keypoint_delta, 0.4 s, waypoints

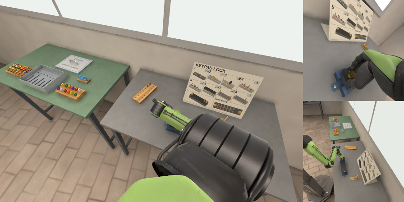R 136 709 404, 2 100 4, 97 -2 23, 32, tips 15 23 124, 24 70 126, 6 70 125, -10 40 62. Base. Head -46 52. Camera 784, 0 78 62, 100 0 0

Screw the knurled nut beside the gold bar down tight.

R503497506517499468477501517t500501500i500500500m500500500r500501504 B500500500
